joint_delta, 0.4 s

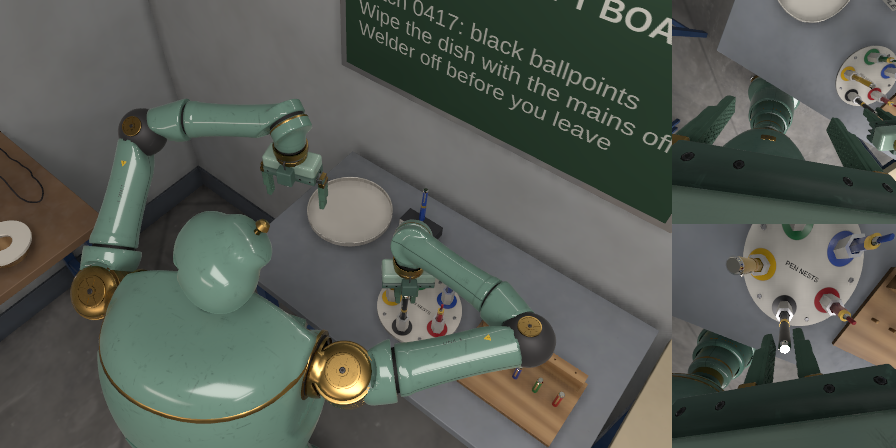R joints 113 65 -107 130 125 -101 75, 371 -268 998, -1 0 -100, 34 -94 0, 22. L joints 130 11 -92 89 -98 117 -140, 412 -1 1201, 0 0 -100, 0 -100 0, 110. Torso joints 324. Base. Camera -318 -401 2166, 56 24 -79, 36 -93 -3

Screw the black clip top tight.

R478504538505511473024500 L508499502497502506496500 T495 B500500500
